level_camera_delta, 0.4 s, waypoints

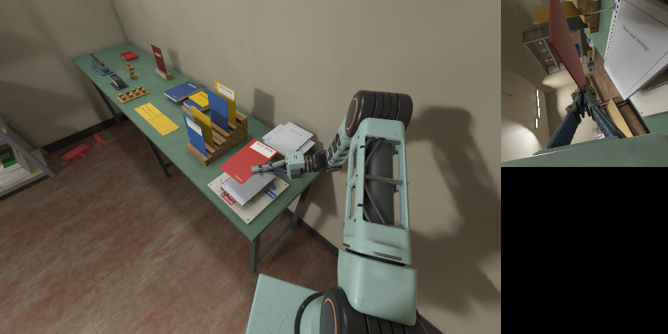R 23 595 483, -98 20 2, 20 98 -2, 1. Base. Head 16 50. Camera 759, 0 77 64, 100 0 0

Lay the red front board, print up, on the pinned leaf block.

R498521476489498511499 B500500500 E496500
